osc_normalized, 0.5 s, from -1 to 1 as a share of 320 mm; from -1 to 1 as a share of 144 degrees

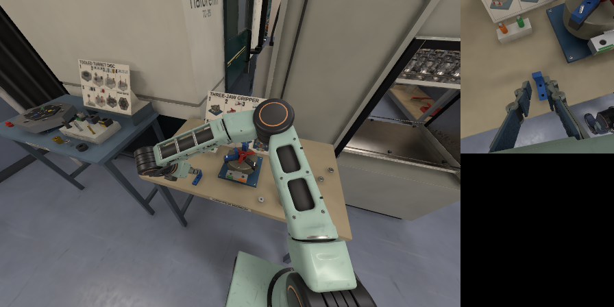R 351 449 96, 55 -4 -83, -7 -100 0, 27. Base. Head 17 47. Camera -4 159 660, 66 20 -73, 30 -95 0

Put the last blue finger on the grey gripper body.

[0.082, -0.009, -0.129, -0.002, 0.002, -0.006, 0.36, 0.000, 0.000, 0.000, 0.000, 0.000]
